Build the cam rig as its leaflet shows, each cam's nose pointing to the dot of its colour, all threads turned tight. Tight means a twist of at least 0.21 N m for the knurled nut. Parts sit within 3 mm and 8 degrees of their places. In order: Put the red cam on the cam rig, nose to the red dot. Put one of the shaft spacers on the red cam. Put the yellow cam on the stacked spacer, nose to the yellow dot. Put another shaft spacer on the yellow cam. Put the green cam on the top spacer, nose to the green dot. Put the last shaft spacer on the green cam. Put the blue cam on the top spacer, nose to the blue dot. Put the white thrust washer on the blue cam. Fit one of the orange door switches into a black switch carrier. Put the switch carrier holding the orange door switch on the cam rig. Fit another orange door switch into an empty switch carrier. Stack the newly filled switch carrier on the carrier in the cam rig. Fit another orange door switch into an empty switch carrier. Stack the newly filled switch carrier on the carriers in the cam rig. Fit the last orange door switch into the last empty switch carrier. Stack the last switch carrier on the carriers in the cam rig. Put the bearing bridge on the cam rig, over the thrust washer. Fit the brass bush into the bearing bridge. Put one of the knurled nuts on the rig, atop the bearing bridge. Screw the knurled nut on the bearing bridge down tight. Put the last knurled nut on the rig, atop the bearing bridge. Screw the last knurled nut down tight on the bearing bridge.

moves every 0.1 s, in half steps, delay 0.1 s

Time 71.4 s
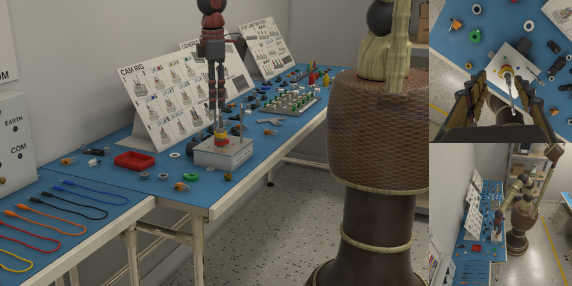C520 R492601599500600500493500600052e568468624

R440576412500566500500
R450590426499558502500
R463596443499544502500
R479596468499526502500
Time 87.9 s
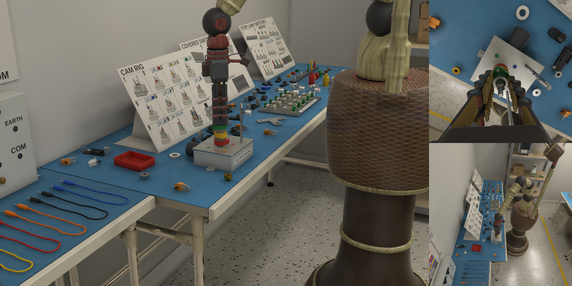C520 R499615609500600500493500600026e569469629

R502498501500500500511
hold
hold
hold
hold
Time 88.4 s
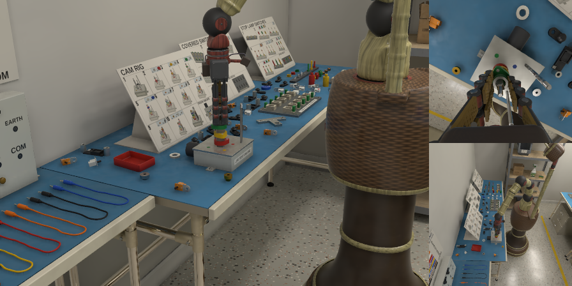C520 R499615609500600500493500600028e569470629

hold
hold
hold
hold
hold
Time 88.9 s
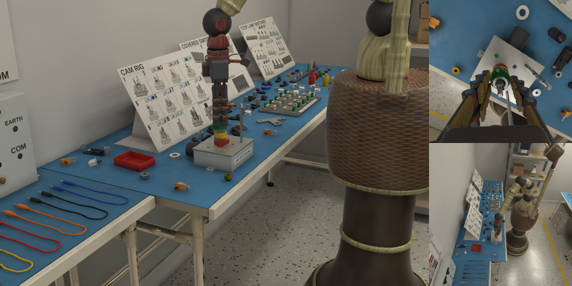C520 R499615609500600500493500600038e569470629

hold
hold
R502496500
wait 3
R502486501500500500515
R502472501
R500446502
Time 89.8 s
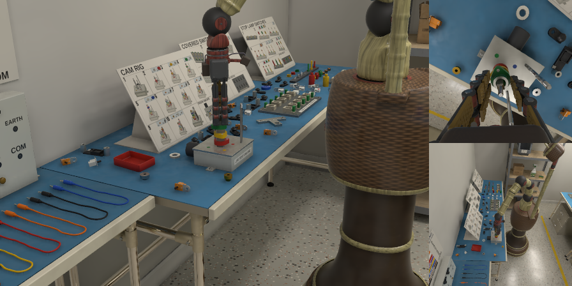C520 R498613609500600500493500600037e570468629

R503428503
R506424517500506500500
R514438538500514500500
R520458571500528500500
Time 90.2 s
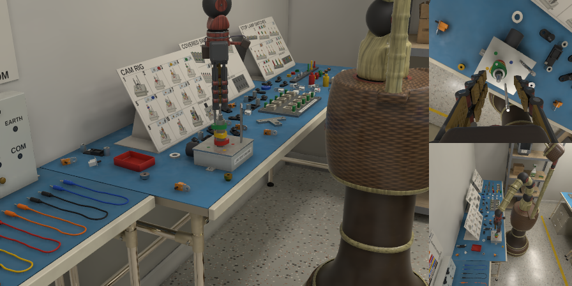C520 R499599612499600500497500600053e577462632

R528472600500538498500
R535484621500546498500
R537490629502548500500
R537496629502550500500
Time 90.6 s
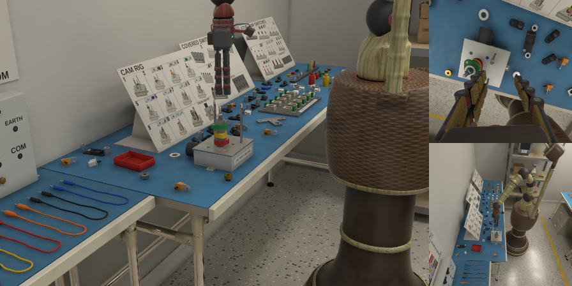C520 R505596635500600499527501596053e584457643

R535502627502548500500
R535512629502548500500
R537518629504548499500
R537520629504550499500
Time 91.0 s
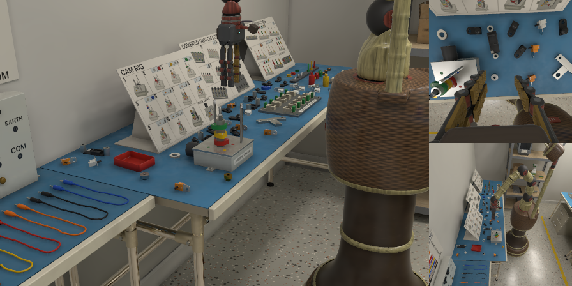C520 R512598661500600499558501581052e587456653

R537520629502550500500
R537520629502550500500
R536520631504548499500
R535518629504548499500
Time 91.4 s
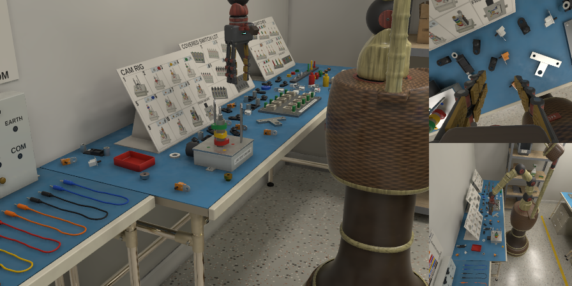C520 R519602688500600499583501556053e588458664

R535520629504548499500
R535520629502550500500
R538520631502550500500
R538520631504548499500
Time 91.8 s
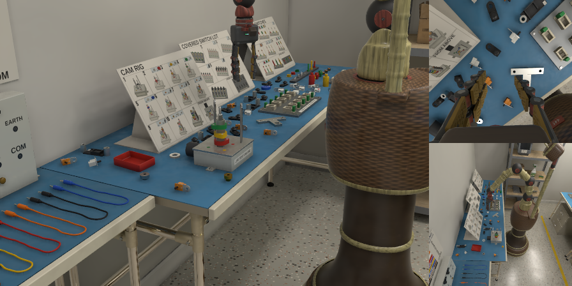C520 R526607714500600498597501524053e587461677

R535520629504548499500
R535520629504550499500
R535520629502550500500
R535520629502548500500
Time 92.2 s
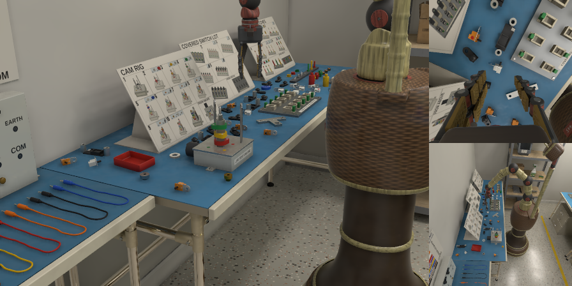C520 R533611740500600499599500490053e587467691

R533520630504548499500
R535520629504550499500
R535520627504550499500
R535520627504548499500
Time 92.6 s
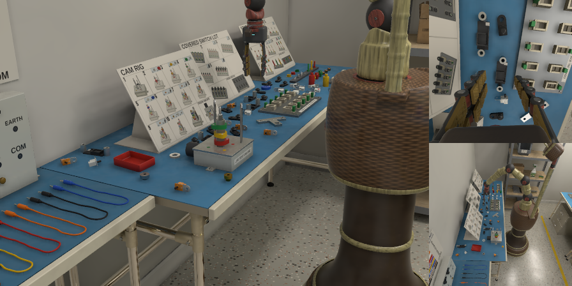C520 R541616767500600499590499456053e588475706

R533520628504548499500
R533520628502548500500
R533522630502550500500
R533528628504550499500
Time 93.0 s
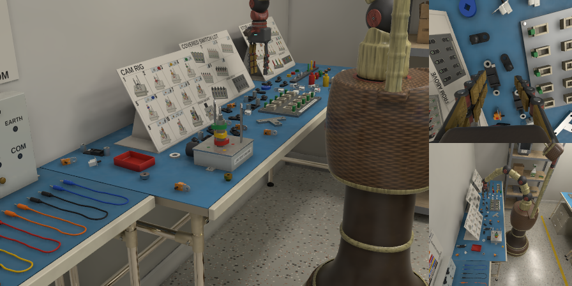C520 R547620793500600498570499428053e589487722

R532534626504548499500
R531544620504546501500
R530554610504542501500
R522550579504532499500
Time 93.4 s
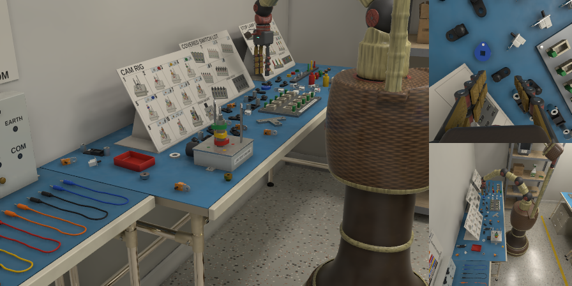C520 R554629818500600499543499410053e592505737

R512534548504520499500
R503514520
hold
hold
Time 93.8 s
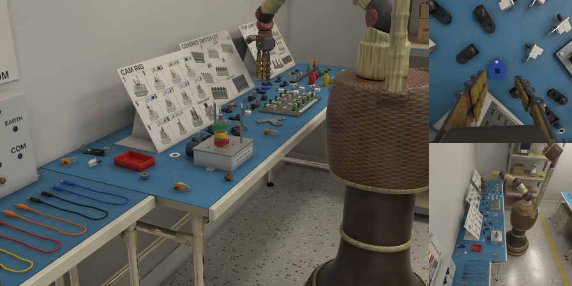C520 R556634825500600499534499406053e592512741

hold
hold
hold
R499496496
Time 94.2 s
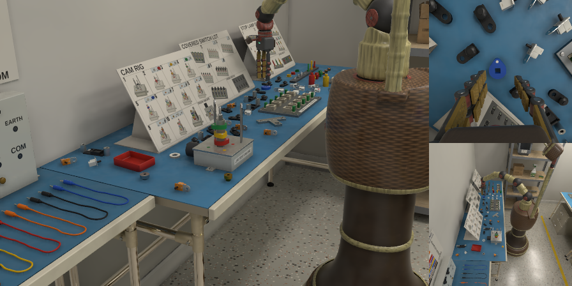C520 R556635825500600500534500406053e592512741

R499496494
hold
hold
hold
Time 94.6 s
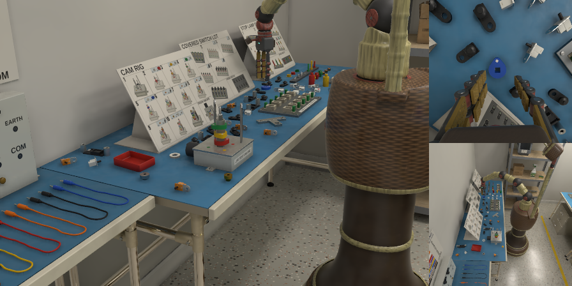C520 R555635825500600500535500406053e592512741

R507498502
R510502508
R511518510500502500500
R508534508
R507544502
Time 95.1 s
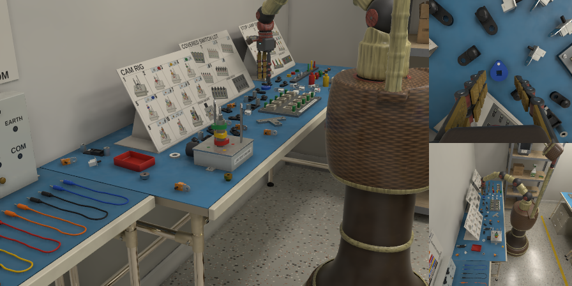C520 R557637827500600500534500406053e592517743

R504542499
R501528496
R501514496
hold
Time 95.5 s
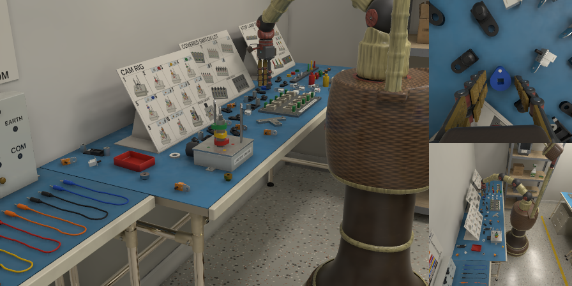C520 R557646827500600500534499406053e592521744

hold
R501496498
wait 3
R501494496
R503494495
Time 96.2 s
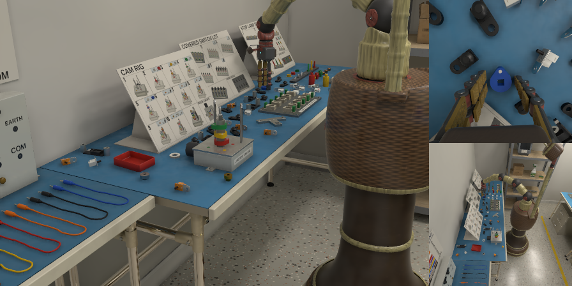C520 R557646827500600500534500406053e592521744

hold
hold
hold
R501496498500500500477
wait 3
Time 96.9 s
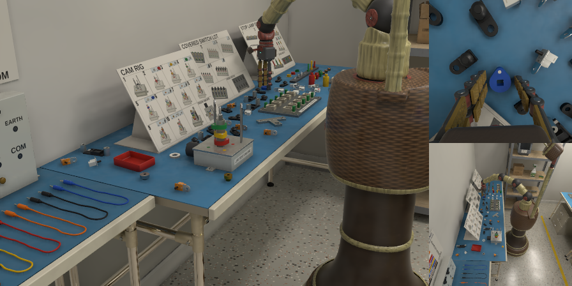C520 R557646827500600500534500406053e592521744

hold
hold
hold
hold
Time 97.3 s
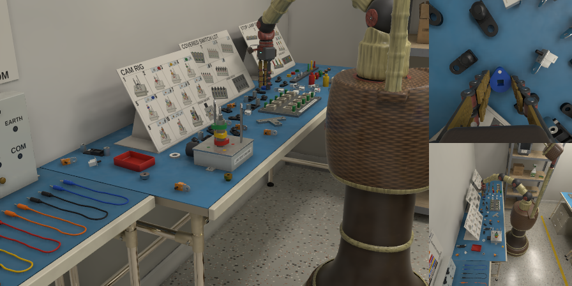C520 R557646827500600500534500406039e592521744

hold
hold
R499494496
R501484496
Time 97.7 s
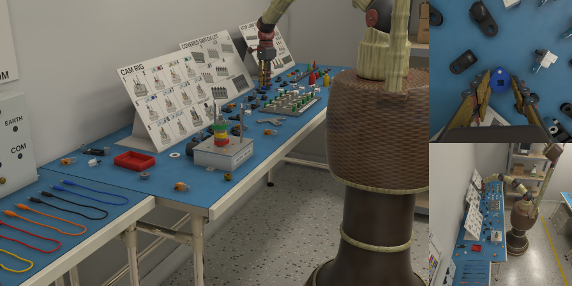C520 R557646827500600500534500406038e592521744

R501468498
R501440498
R502420493500498500500
R507406478500488500500
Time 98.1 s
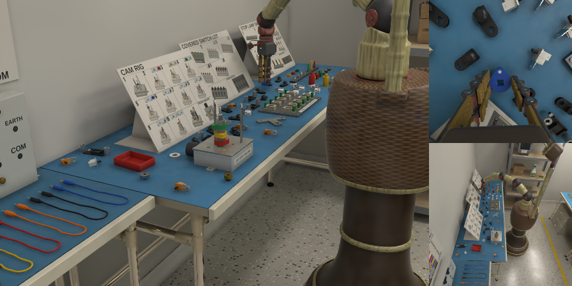C520 R557636827500600501534500406038e593514742

R515406453498474500500
R523408422498456500500
R533412395498442500500
R537414379498432500500
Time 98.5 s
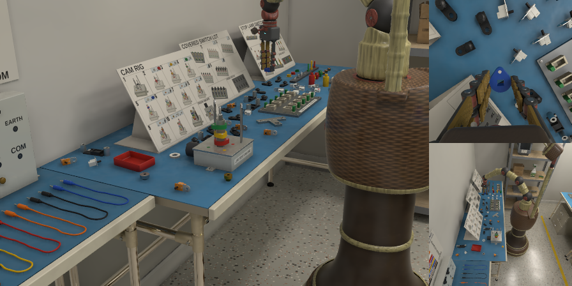C520 R562618813499600501559501419038e597492730

R540414374498430499500
R539418377498430499500
R536422383498432499500
R528440408495448497500
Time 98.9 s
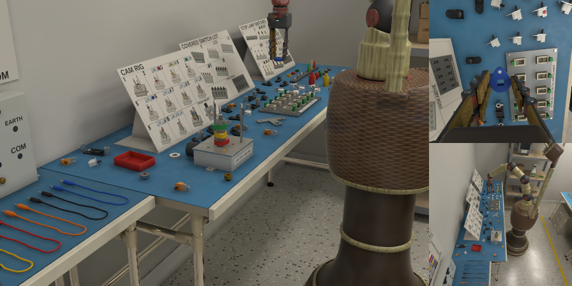C520 R569602789499600502590502456038e604470711

R520460439495466497500
R509482471496482499500
hold
hold
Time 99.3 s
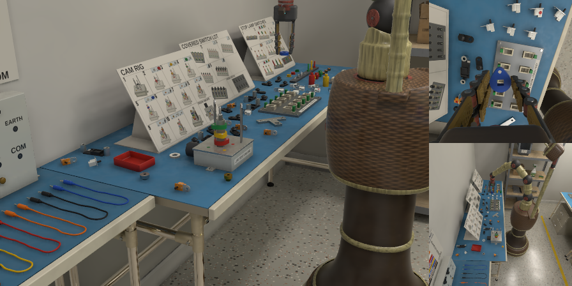C520 R572597781500600500596500471038e607465705

hold
hold
B500503500
B500509500
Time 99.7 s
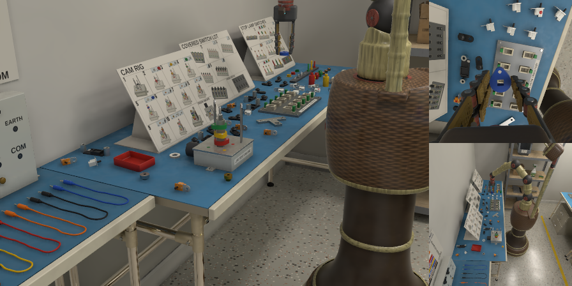C520 R572597781500600500596500471038e607465704

B501516500
B502523501
R499496494502500500500 B502531501
B502538501
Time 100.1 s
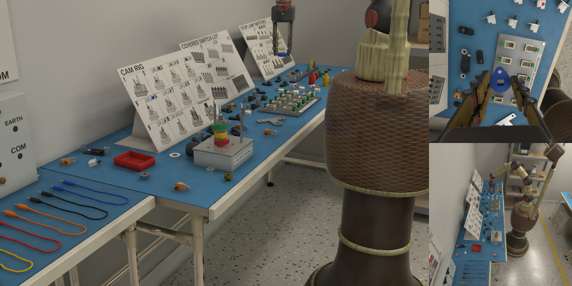C520 R567597773500600500596500471038e602464696

B502544501
B503549501
B503555501
B503560501
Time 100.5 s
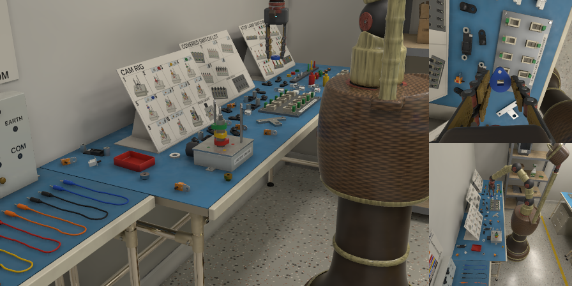C520 R557597755500600500596500472038e592464679

B504565501
B504569501
B504572502
R501496498 B504574502
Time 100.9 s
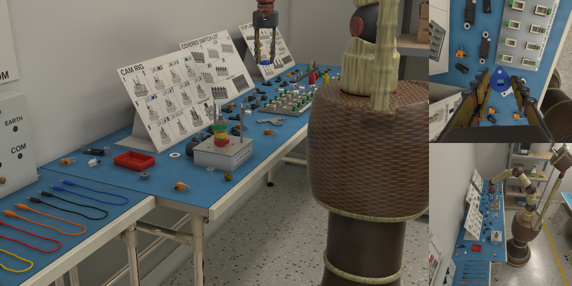C520 R543597731500600500596500472038e579465654

B504576502
B504577502
B504578502
B504577501
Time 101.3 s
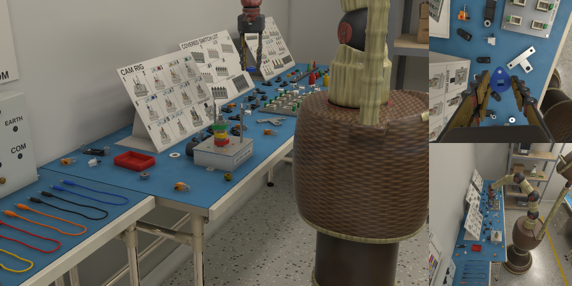C520 R527597703500600500596500472038e563465627

B504576501
B504574502
B504572502
B504569501
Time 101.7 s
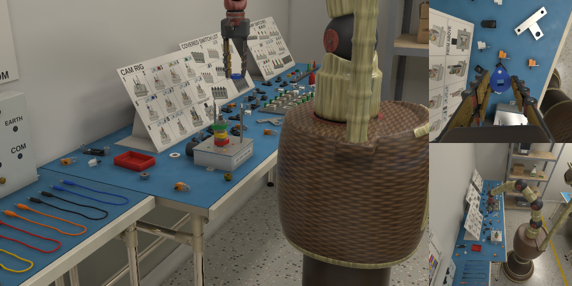C520 R512597676500600500596500473038e549465600

B504565501
B503561501
B503556501
B503550501
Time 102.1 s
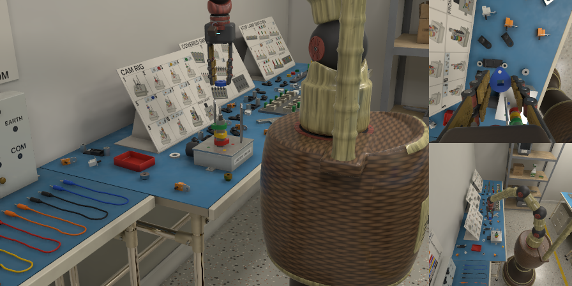C520 R500597653500600500596500473038e536465578

B502544501
B502538501
B502531501
B501524501
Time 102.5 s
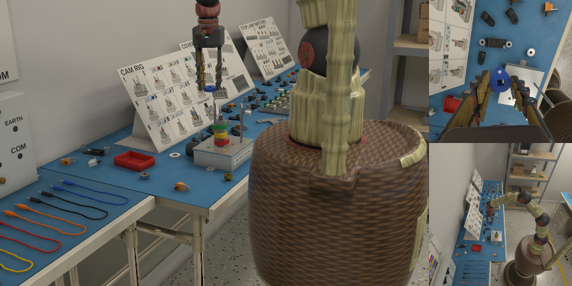C520 R492597639500600500596500473038e529465564

B501517500
B501510500
hold
hold
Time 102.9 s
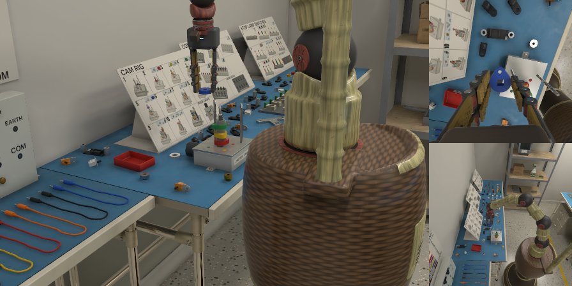C520 R489597634500600500596500473038e526465559

hold
hold
hold
hold
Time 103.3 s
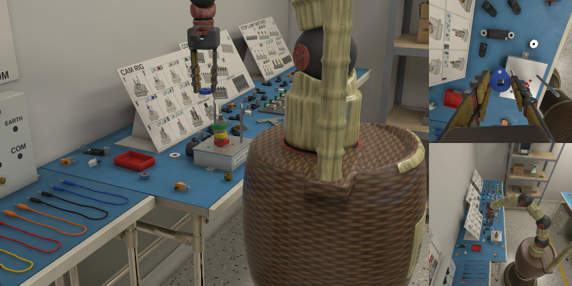C520 R490597635500600500596500473038e526465559

hold
hold
R506496484500492500500
R510496468500482500500
